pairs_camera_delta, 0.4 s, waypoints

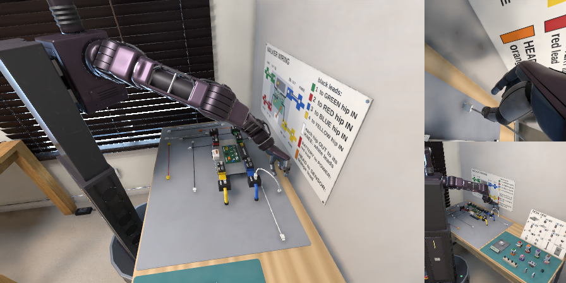R 264 124 747, 3 99 14, 96 1 -27, 13, tips 12 21 104, 13 58 105, 5 37 62, -8 34 56, -18 33 50. Base. Camera 646, -8 -80 -60

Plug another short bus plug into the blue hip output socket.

position x=+3 y=+65 z=+15 rotation rx=+2.8 ry=+3.9 rz=+4.5 grip=-1 thumb thumb_x=+0 thumb_y=+0 thumb_z=+0 index index_x=-1 index_y=+0 index_z=+0 middle middle_x=+0 middle_y=+0 middle_z=+0 ring ring_x=+0 ring_y=+0 ring_z=+0 little little_x=+1 little_y=+0 little_z=+0 | base forward=+0 left=+0 turn_left=+0.0
